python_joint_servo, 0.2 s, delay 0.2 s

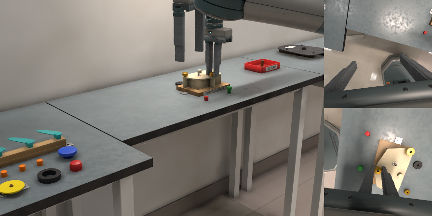R joints 94 29 -96 96 -87 86 -5, 625 -119 73, 0 0 -100, 95 -30 0, 21. L joints 106 48 -88 108 105 -100 62, 559 259 229, 0 0 -100, 0 -100 0, 128. Torso joints 558. Camera 91 1384 491, 42 -85 -33, -90 -44 -1
right.servo_j([1.641, 0.502, -1.671, 1.684, -1.522, 1.495, -0.091])
right.gripper.move(0.021)
left.servo_j([1.856, 0.830, -1.528, 1.880, 1.831, -1.750, 1.078])
left.gripper.move(0.128)
torso.move(0.558)

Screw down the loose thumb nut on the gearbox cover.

right.servo_j([1.652, 0.500, -1.692, 1.683, -1.513, 1.481, 1.004])
right.gripper.move(0.000)
left.servo_j([1.854, 0.831, -1.529, 1.882, 1.829, -1.748, 1.078])
torso.move(0.559)
